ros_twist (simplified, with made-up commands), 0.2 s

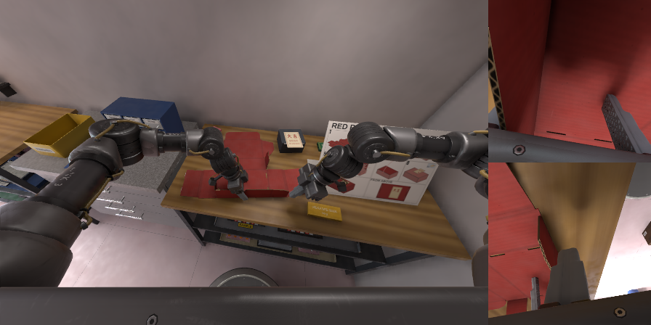R 418 -180 97, 3 42 -91, -100 -1 -3, 0. L 488 -2 16, 3 -35 -94, 100 3 2, 76. Base. Head 0 50. Camera 124 0 626, 65 0 -76, 0 -100 0

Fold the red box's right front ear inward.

right_twist: {linear: {x: 0.000, y: 0.000, z: 0.000}, angular: {x: 0.00, y: 0.00, z: 0.00}}
right_gripper: {position: 0.000}
left_twist: {linear: {x: 0.000, y: 0.000, z: 0.000}, angular: {x: 0.00, y: 0.00, z: 0.00}}
left_gripper: {position: 0.076}
cmd_vel: {linear: {x: 0.000, y: 0.000}, angular: {z: 0.00}}
head: {pan: 0.00, tilt: 0.00}
